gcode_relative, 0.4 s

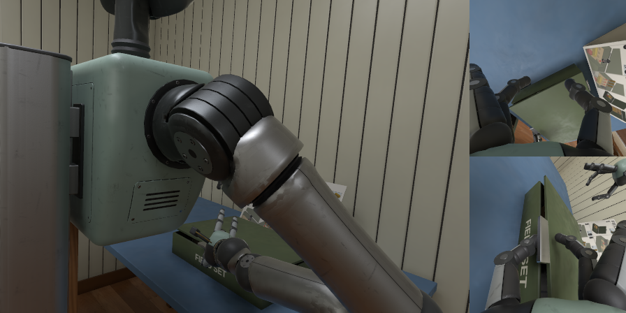R 374 126 902, 43 85 -31, 58 1 82, 22, tips 0 -20 145, 23 103 129, 0 19 147, -23 103 129. L 606 431 1003, 1 -1 -100, 83 -55 1, 57, tips 0 38 145, 23 -102 130, 0 -36 146, -23 -102 129. Base. Camera -184 -531 1266, 69 72 -11, 73 -68 7

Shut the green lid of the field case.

T1 G91 G1 X-0.9 Y-0.3 Z-9.9 A-0.2 B-0.9 C0.0 S20.3
T1 M100 (thumb) 0.0 -0.9 -0.2
T2 G91 G1 X0.0 Y0.0 Z0.0 A0.0 B0.0 C0.0 S57.4
